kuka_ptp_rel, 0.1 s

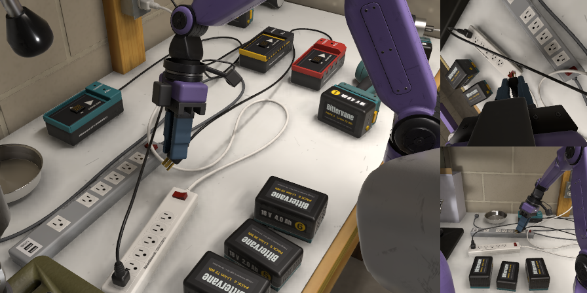R joints 25 -38 25 102 28 56 -63, 470 113 112, -9 38 -92, 85 -45 -27, 21. Camera 43 629 649, 43 -66 -62, -84 -55 0

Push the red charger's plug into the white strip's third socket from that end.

PTP_REL {A1 -3.68, A2 0.75, A3 0.45, A4 -2.23, A5 -3.87, A6 3.73, A7 10.49}
GRIP(0.0)
